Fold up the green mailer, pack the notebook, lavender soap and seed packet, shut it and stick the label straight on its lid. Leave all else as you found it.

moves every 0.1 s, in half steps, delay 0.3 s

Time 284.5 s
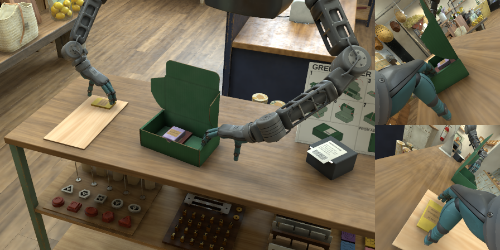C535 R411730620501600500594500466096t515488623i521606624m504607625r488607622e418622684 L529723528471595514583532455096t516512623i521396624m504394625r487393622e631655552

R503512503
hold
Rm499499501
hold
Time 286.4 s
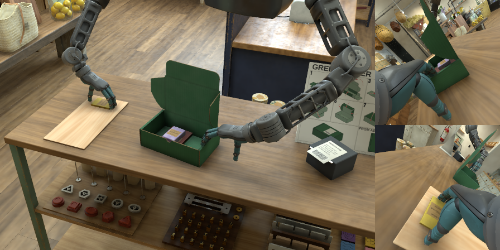C535 R410735620502600500594498466096t515488623i521606624m504606625r488607622e419626681 L528723528471595514583532455096t516512623i521396624m504393625r487393622e631655552

hold
hold
hold
Rm499498500 Lm500507502
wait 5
Rm499498502
hold
hold
Li499513503
Lm499507502
hold
Li500513503
Rm498499501
hold
hold
Lm500507502
hold
hold
Li501513503
hold
Lm501507501
hold
hold
Lm500506502
hold
Rm499498500
hold
Li500513503
hold
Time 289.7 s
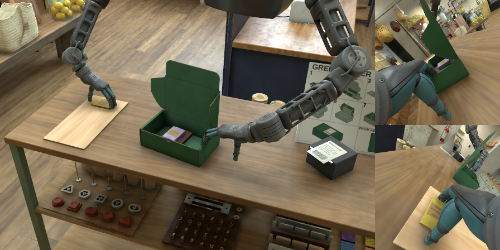C535 R410735620502600500594498466096t515488623i521606624m504606625r488607622e419626681 L528723528471595514583532455096t515512623i521396624m504394625r487393622e631655552

Rm499498501
hold
hold
Rm499498502 Lm499506502
hold
hold
hold
Li500513503
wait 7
Lm500507501
hold
Rt500508502i500494501m499494500r500495500
R503508503t500511502i500492501m500495500
R503506503i500492501 Lm500506502
Rt500506500i500494500m500494500r499497499
Rt501500500i500499500m500493501r499497499
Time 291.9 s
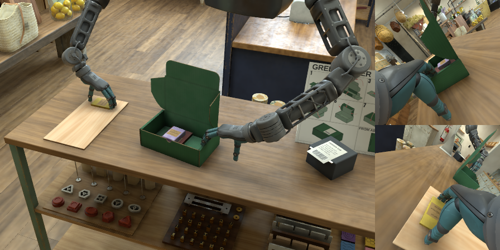C535 R411735620502600500594498466096t515491624i521602625m504606625r488604622e419626681 L528723528471595514583532455096t515512623i521396624m504394625r487393622e631655552

Rr500496500
Rm500493501r500494500
Rt500501500r500494500
Rr500499500
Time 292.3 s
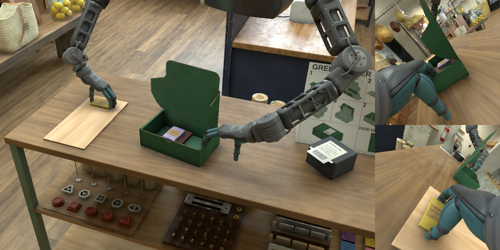C535 R411735619502600500594498466091t515495624i521598625m505604624r487599621e419626681 L529723528471595514583532455096t515512623i521396624m504394625r487393622e631655552

Rm499493501r500501500
Rm499493501
Rm499492501
Rt500510501i499495501m500496501r500498500
